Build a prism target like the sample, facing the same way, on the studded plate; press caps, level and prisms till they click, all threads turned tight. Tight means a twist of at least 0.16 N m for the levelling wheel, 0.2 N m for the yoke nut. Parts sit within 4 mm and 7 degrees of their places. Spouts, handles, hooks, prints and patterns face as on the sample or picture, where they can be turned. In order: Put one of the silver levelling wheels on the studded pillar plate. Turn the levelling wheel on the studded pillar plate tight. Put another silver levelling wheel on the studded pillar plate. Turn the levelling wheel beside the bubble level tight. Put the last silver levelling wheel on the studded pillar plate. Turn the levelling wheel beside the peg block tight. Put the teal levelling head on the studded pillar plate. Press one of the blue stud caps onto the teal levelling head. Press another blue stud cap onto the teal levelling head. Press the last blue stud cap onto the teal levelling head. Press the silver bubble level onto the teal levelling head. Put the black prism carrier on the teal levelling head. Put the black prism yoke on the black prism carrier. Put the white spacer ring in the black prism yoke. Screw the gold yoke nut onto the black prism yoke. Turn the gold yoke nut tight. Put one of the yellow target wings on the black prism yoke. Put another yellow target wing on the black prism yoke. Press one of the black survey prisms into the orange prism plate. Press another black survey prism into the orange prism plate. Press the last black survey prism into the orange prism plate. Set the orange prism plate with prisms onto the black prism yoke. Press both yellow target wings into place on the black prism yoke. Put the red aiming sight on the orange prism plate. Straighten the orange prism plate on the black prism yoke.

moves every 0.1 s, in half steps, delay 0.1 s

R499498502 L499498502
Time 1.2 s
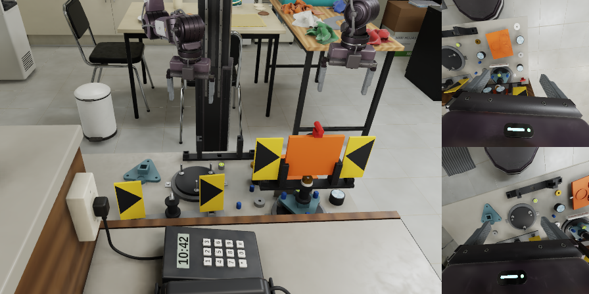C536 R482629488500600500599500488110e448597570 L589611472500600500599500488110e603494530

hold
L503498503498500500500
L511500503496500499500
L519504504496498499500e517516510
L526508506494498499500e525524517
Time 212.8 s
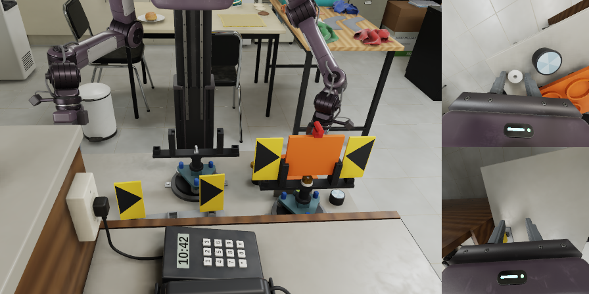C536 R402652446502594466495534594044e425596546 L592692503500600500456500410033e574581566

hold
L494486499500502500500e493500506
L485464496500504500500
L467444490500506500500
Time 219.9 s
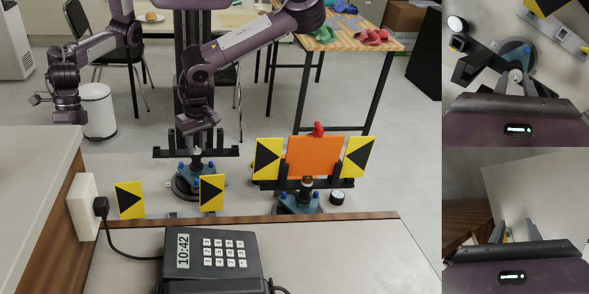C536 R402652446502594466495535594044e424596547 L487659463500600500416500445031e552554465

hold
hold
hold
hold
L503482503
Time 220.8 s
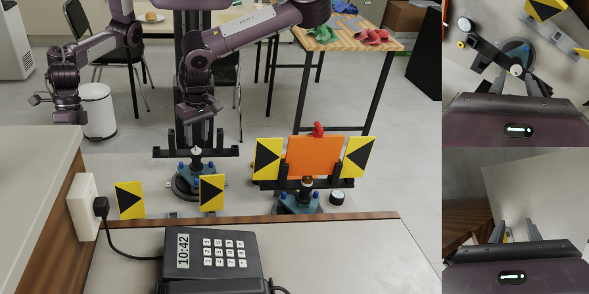C536 R402652446502594466495534594044e424596547 L488647463500600500419500441043e554550464

L568440535500444500500e570456510
L582464540500436500500e575468521
L582484540500434500500
L580498540502434500500
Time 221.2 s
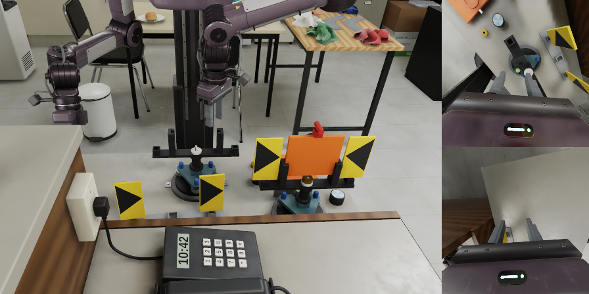C536 R402652446502594466495535594044e424596547 L502636470500600499451499413043e569541466

L575508539502436500500
L571518536500436500500
L568526535500434500500
L564536534500434500500
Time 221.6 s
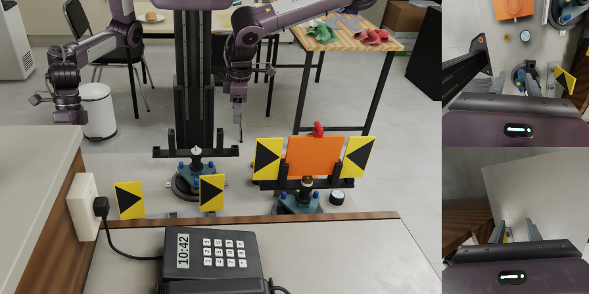C536 R402652446502594466495534594044e425596547 L519639478500600500500500400043e586542477

L561546532500436500500
L557560529500436498500
L547572526500436500500
L535588518500440500500
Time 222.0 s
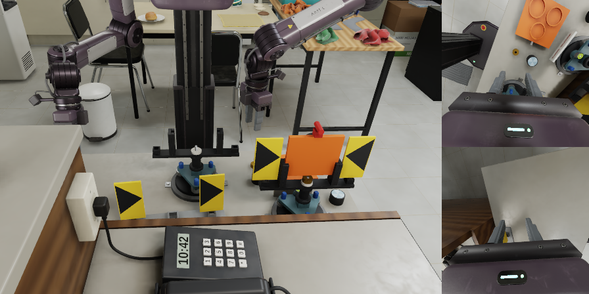C536 R402652446502594466495535594044e424596547 L532651485500600500549500413043e597546492

L524598513500446500500
L510600508500466500500
L502592501500488500500e470542489
L498570500e472532486
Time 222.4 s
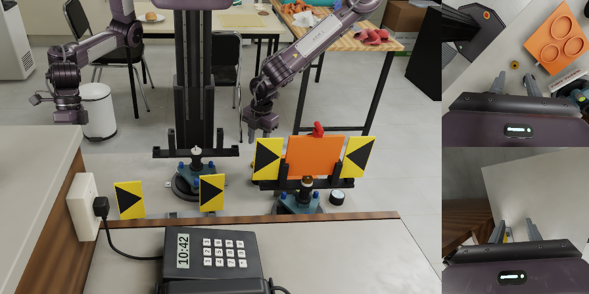C536 R402652446502594466495534594044e424596547 L536670487500600500574500433043e597555498

L498546500e482522492
L499524502
L499506502498500500500
hold
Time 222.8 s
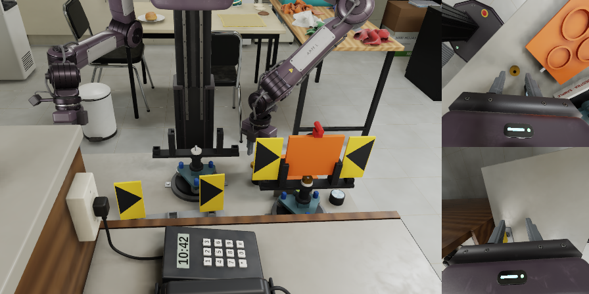C536 R402652446502594466495534594044e424596547 L536682487500600500575500434043e593560495

L500498502
L500502502
L498520500
L496540501
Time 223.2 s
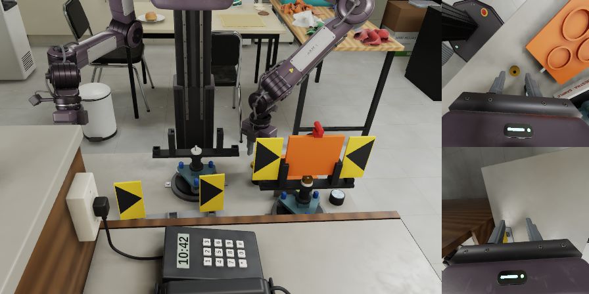C536 R402652446502594466495534594044e424596547 L536682487500600500575500434043e593560496

L496542501
L499532502
L500516502500500500500
L500504502
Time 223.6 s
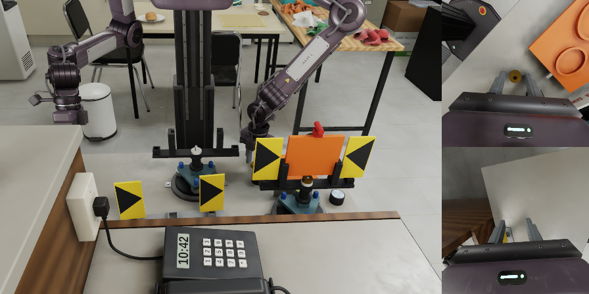C536 R402652446502594466495534594044e424596547 L536691487500600500575500434043e589565495

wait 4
L498498500
hold
hold
hold
L499500502500500500460
L499500502500500500460
L500500502500500500460
hold
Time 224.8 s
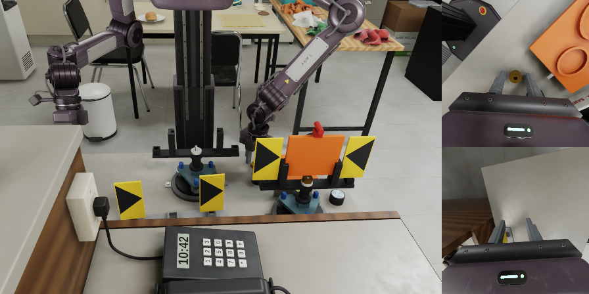C536 R402652446502594466495534594044e424596547 L536691487500600500575500434043e588566495

hold
L499498502500500500469
hold
hold
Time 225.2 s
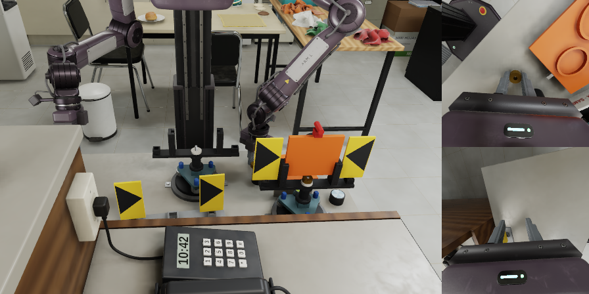C536 R402652446502594466495534594044e424596547 L536691487500600500575500434025e588566495

L500486500
L500462500e516478496
L500432500498498500500e527462500
L499406502498496499500
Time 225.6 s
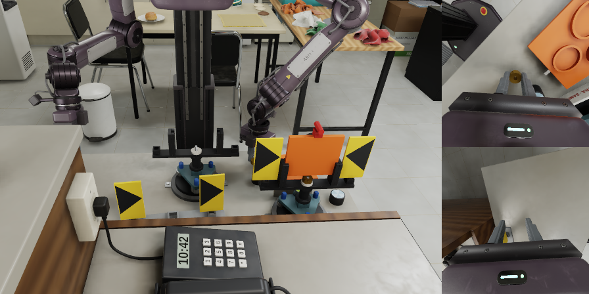C536 R402652446502594466495534594044e424596547 L536685487500600500575500434025e590563495

L491392498489484498500
L480388493474468496500
L466394488460460497500e517484519
L455406482451456500500e499502506
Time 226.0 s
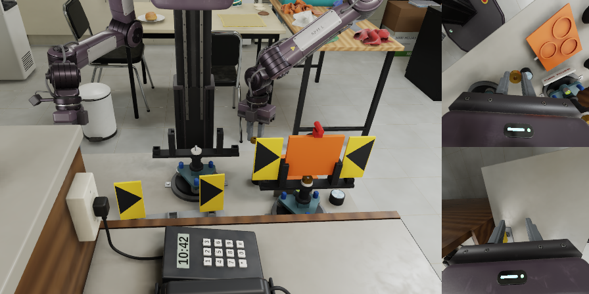C536 R402652446502594466495534594044e424596547 L533661485503599486585490448025e598554499

L442414475451450504500e487530505
L429420470458446512500e474558519
L431436471471454515500
L450458479491468513500
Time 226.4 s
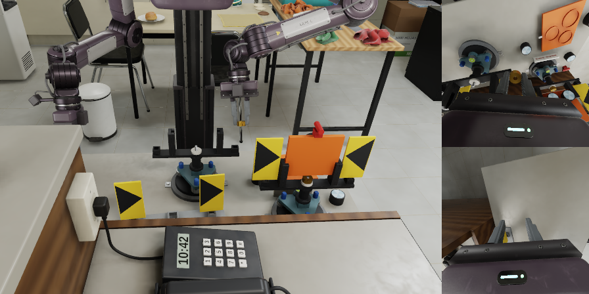C536 R402652446502594466495534594044e424596547 L519643479509590457598485488025e597560502

L464474486501478512500
R501498504 L470478487503480512500e478548571
L469478483502482510500e471546559
L467480483504482509500e461546551
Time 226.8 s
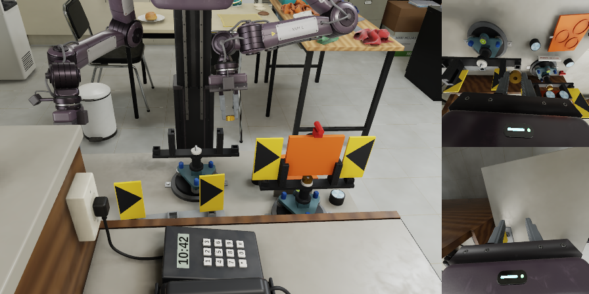C536 R402652446502594465495535594044e424596547 L512638476509590458600492505025e592575520

L455480476513476513500e427566565
L446482474524470515500
L442488475529466516500e360574549
L432504467532462515500e346558511
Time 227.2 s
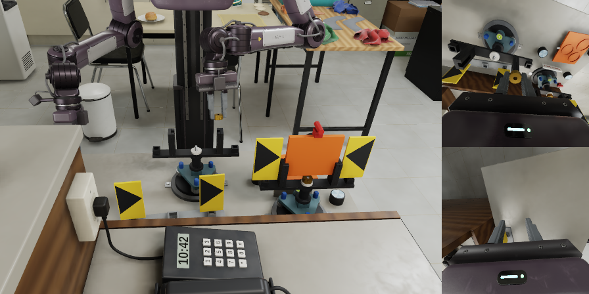C536 R402652446502594466495535594044e424596547 L501633470506596474596501527025e574590535

L423526463539460515500e341540483
L440550473530466511500e388520480
L470568487514476505500
L491560498505486503500
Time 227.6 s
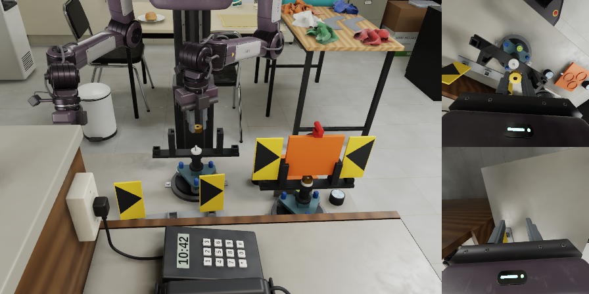C536 R401652446502594466495534594044e424596547 L487642463501600499585499552025e543599534

L501538504
L501518504
hold
hold
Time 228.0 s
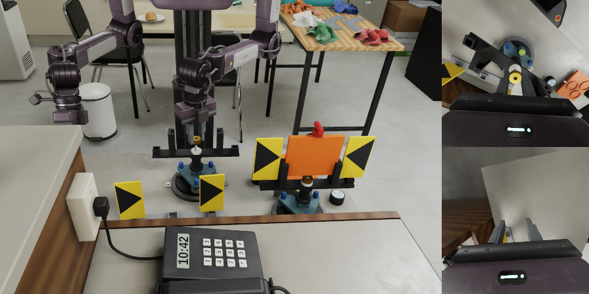C536 R402652446502594466495535594044e424596547 L487649463500600500583500555025e541599535

hold
L502498501
hold
L505498503
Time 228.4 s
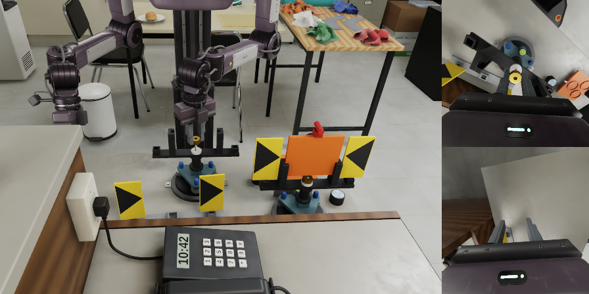C536 R402652446502594466495534594044e424596547 L486649463500600500583500555025e541599535

L505498503
hold
hold
L501510504
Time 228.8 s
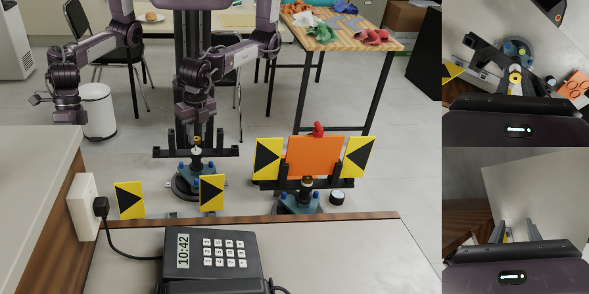C536 R402652446502594466495535594044e424596547 L487649463500600500583500555025e541599535

L499520504
L501520504
L500516502
hold
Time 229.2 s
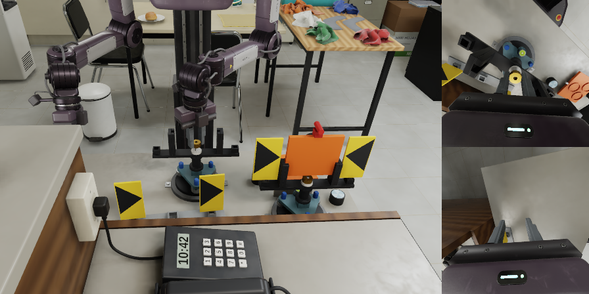C536 R402652446502594466495534594044e424596547 L487653463500600500583500555025e541599535

hold
hold
hold
L502506501
L502514501
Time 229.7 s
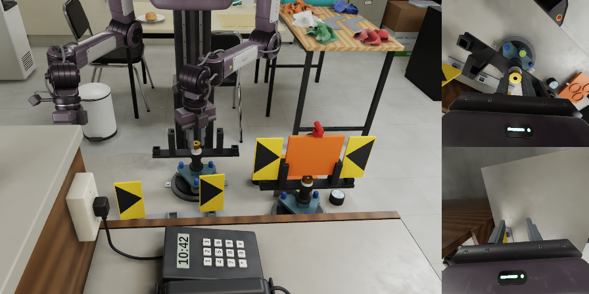C536 R402652446502594466495535594044e424596547 L487654463500600500583500555025e541599535

hold
L503502503
hold
hold
L503502503500524500500
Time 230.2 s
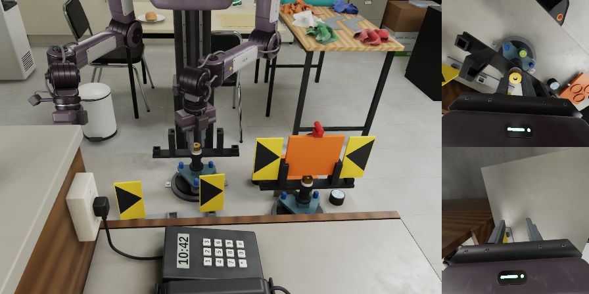C536 R402652446502594466495535594044e424596547 L487655463500600500583500555025e541599535

L503502503500554500500
L503502503500580500500
L501502504500598500500
L500502502500606500500
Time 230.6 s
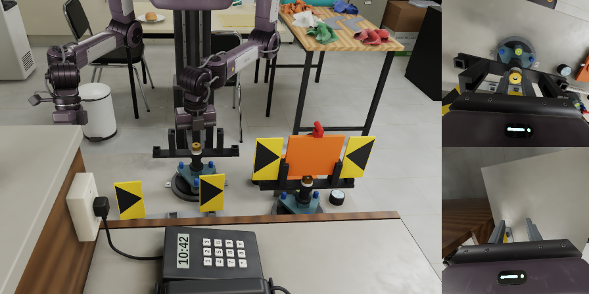C536 R402652446502594466495534594044e424596547 L487655463500600500599500512025e540599536

L502502501500608500500
L500502502500608500500
L500502502500608500500
L500502502500608502500
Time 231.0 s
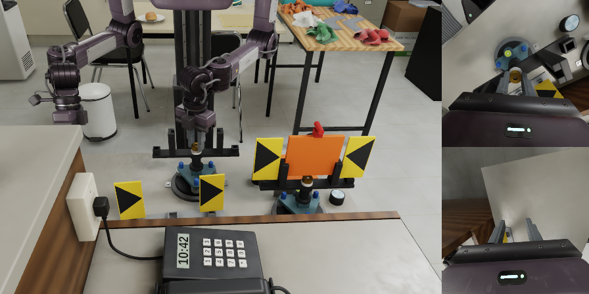C536 R402652446502594466495535594044e424596547 L487655463500600500577499436025e539599536

L501502504500606502500
L501502504500608500500
L501502504500608500500
L501502504500608500500
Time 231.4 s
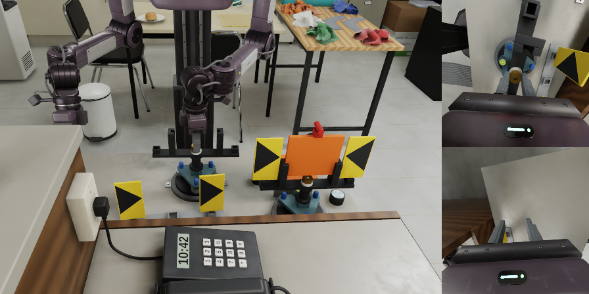C536 R402652446502594466495534594044e424596547 L487656463500600500505500400025e536599534

L501502504500608500500
L501502504502608500500
L501502504502608500500e488498484
L503502503502608500500e496498493
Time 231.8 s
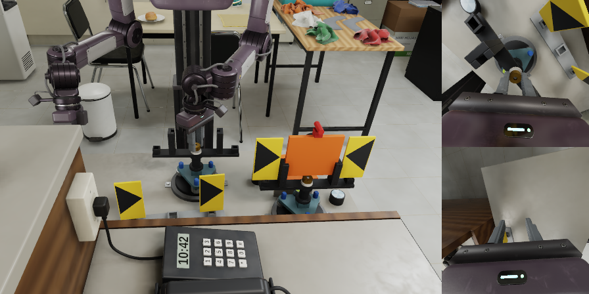C536 R402652446502594466495534594044e424596547 L487656463500600500431500428025e532599530

L503502503500608500500e501500498
L503502503500608500500e500502498
L501502504500608500500e502500500
L501502504500608500500e501500498
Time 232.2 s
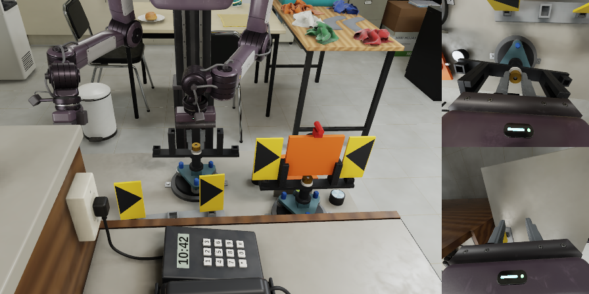C536 R402652446502594466495535594044e424596547 L487656463500600500400500502025e532599530

L503502503500608500500e500500498
L503502503502608501500e500500498
L501502504502608500500e499498496
L501502504500608500500
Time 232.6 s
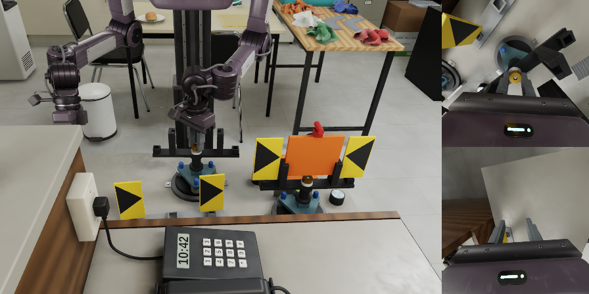C536 R402652446502594466495535594044e424596547 L487656463500600500433500574025e532599530

L503502503500600502500e492500492
L503502503502562501500
L501502504500522500500
hold
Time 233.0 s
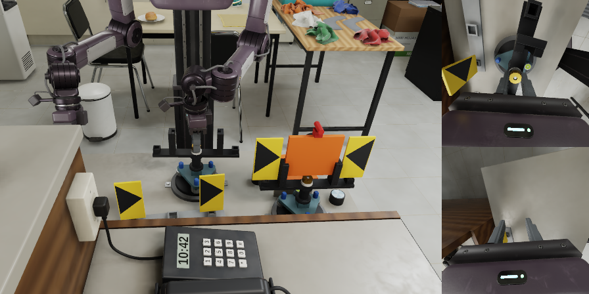C536 R402652446502594466495534594044e424596547 L487656463500600500485500599025e531599529

hold
L503504503502500500512
hold
hold
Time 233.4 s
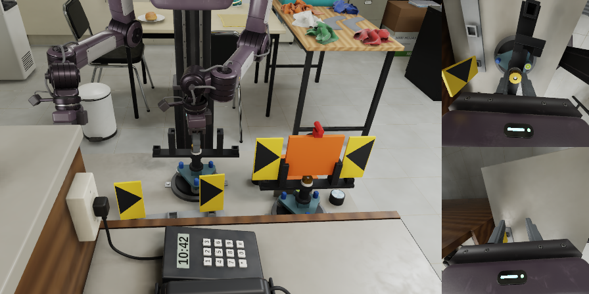C536 R402652446502594466495535594044e424596547 L486656463500600500485500599025e531599528

hold
hold
hold
L502498501500496502500
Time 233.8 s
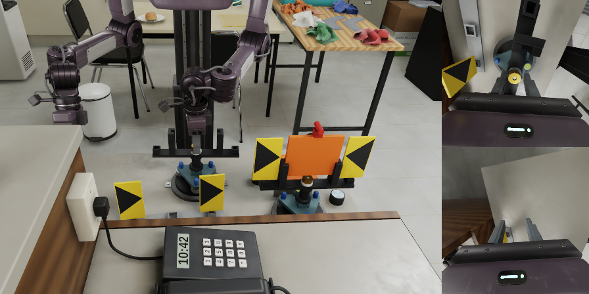C536 R402652446502594466495534594044e424596547 L487656463500600500485500599037e531599528

L500498502500476502500
L500498502498450500500
L503498503498424499500
L503498503500404500500
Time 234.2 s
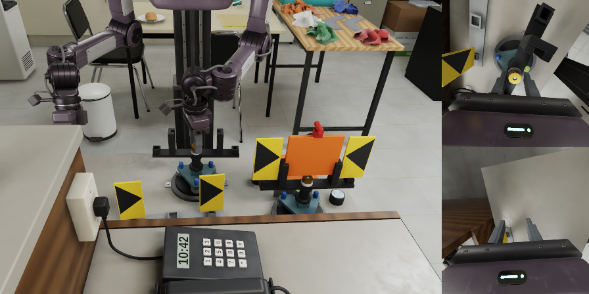C536 R402652446502594466495535594044e424596547 L487656463500600500459500591037e532599529

L500500502500398500500
L500500502500398500500
L502498501500398500500
L502498501498396500500
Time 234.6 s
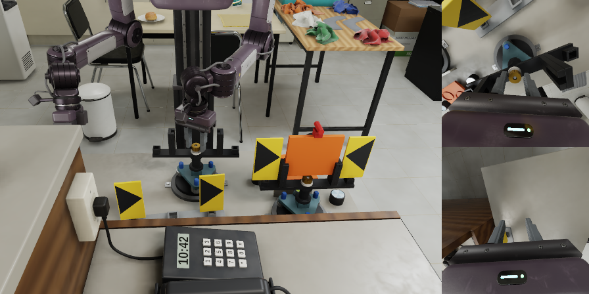C536 R402652446502594466495534594044e424596547 L487656463500600501406500535037e535599533

L502500501498396500500
L502500501500398500500
L500500502500396500500
L500498502500396500500
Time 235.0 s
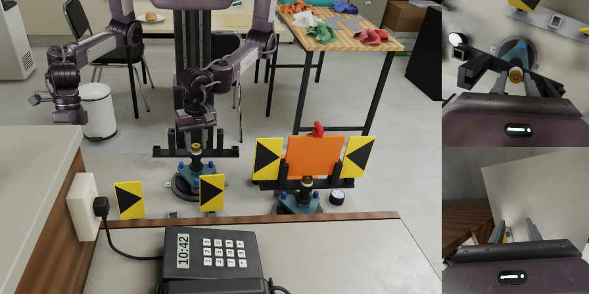C536 R402652446502594466495534594044e424596547 L487656463500600500410500457037e538599535

L500498502500398500500
L502498501500398498500
L502500501500396498500
L502500501500396500500
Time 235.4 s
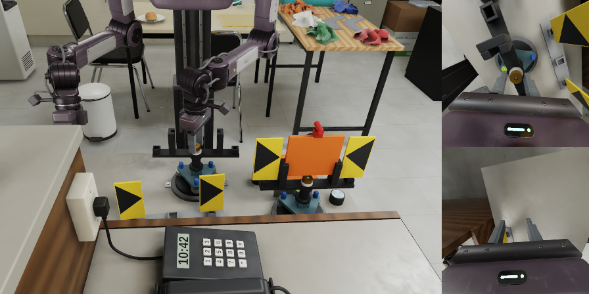C536 R402652446502594466495535594044e424596547 L487656463500600500469500405037e540599536

L500498502500396500500
L500498502500396500500
L502500501500398500500
L503500503500398498500
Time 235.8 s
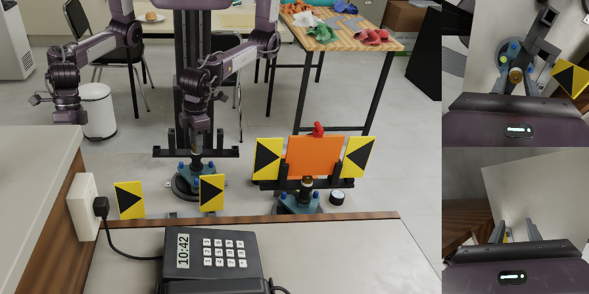C536 R402652446502594466495535594044e424596547 L487656463500600501547501412037e541599535

L502500501500396498500
L502500501500396500500e495500481
L500498502500398500500
L500498502500398500500
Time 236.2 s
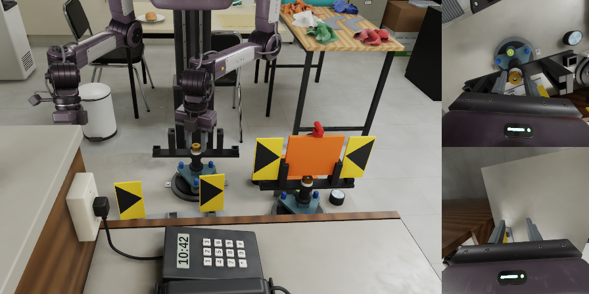C536 R402652446502594466495534594044e424596547 L487656463500600500596500473037e540599533

L500498502500396500500
L501498504500396500500
L502498501500398500500
L502500501500398500500
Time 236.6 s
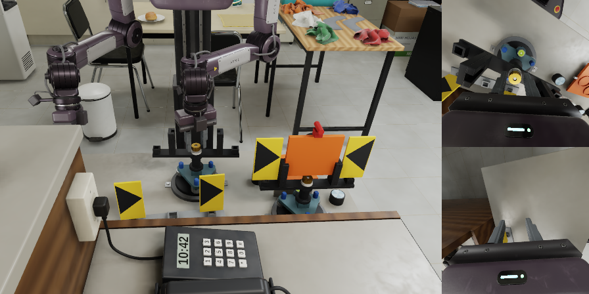C536 R402652446502594466495535594044e424596547 L487656463500600500586500551037e539599529

L502500501500396498500e492498483
L500498502500396498500e498498490
L502498501500396500500e500500498
L502500501500396500500e498502500
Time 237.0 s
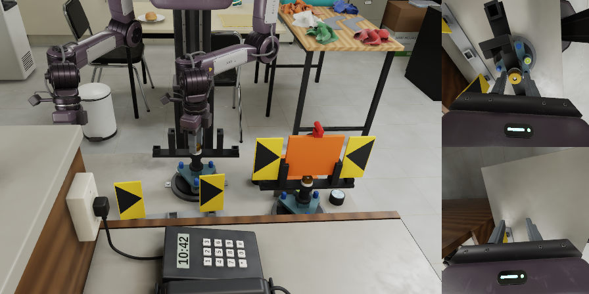C536 R402652446502594466495534594044e424596547 L486656463500600500523500597037e537599526

L503500503500396500500e498500500
L502498501500396500500e498500500
L500498502498396500500e498500500
L500498502498404500500e498500500
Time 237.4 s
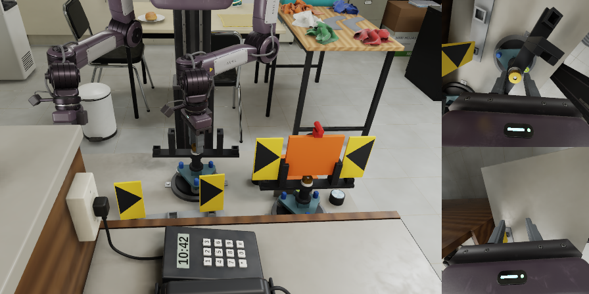C536 R402652446502594466495534594044e424596547 L487656463500600500446500584037e537599526

L500498502500440500500
hold
hold
hold
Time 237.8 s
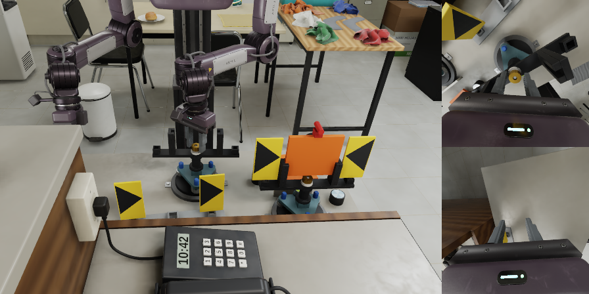C536 R402652446502594466495534594044e424596547 L487656463500600500420500559037e537599525

hold
L502500501500500500463
hold
hold
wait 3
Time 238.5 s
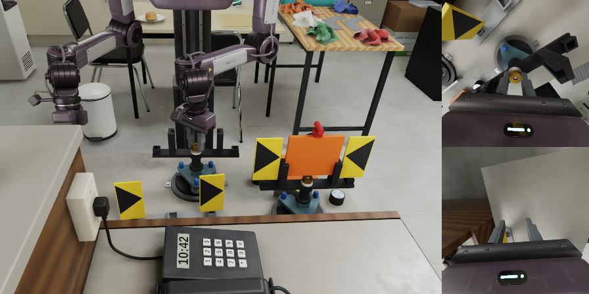C536 R402652446502594466495534594044e424596547 L487656463500600500420500559025e537599525

L501498504500504500500
L501498504500524500500
L502498501500550500500
L502498501500576502500
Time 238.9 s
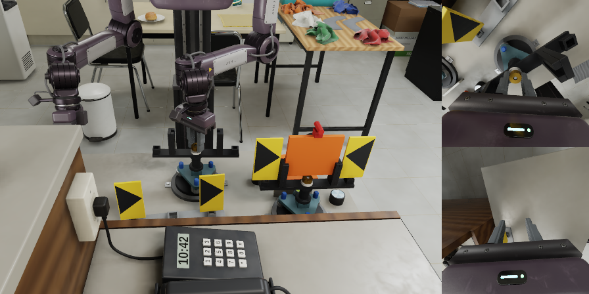C536 R402652446502594466495534594044e424596547 L487656463500600500425500566025e537599526

L501498504500596502500
L501498504500602500500
L501498504500604502500
L501498504500604502500
